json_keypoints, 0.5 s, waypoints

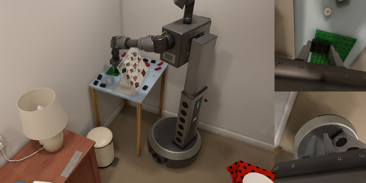R -71 -235 451, -16 0 -99, -89 43 15, 20. L 609 234 843, 0 0 -100, 90 44 0, 46. Base. Camera -820 1315 2042, 56 -53 -63, -69 -73 0
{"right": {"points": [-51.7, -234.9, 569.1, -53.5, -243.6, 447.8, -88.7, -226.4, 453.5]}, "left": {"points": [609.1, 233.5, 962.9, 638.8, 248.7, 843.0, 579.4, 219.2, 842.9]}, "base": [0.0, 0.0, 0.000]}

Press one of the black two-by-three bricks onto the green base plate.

{"right": {"points": [-50.4, -235.1, 568.8, -52.8, -243.8, 447.5, -88.0, -226.7, 453.5]}, "left": {"points": [611.6, 237.9, 953.9, 636.4, 250.7, 833.9, 586.4, 225.9, 833.9]}, "base": [0.1, 0.0, 0.000]}
